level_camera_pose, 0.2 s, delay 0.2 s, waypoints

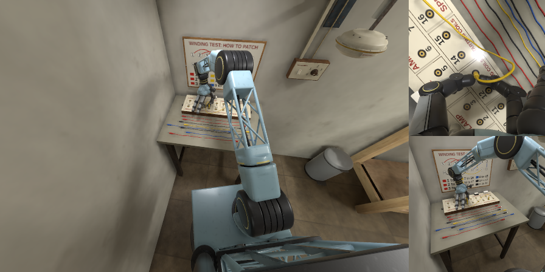R 31 727 820, 19 94 -28, -75 -5 -66, 3, tips 0 -15 158, 30 127 155, 0 11 161, -30 127 155. Base. Camera 787, 0 81 59, 100 0 0
R508682455519594472425495434003t500500500i500500500m500500500r500500500 B500500500

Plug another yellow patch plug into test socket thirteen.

R508685455519594472425495434000t500513492i500501501m500478484
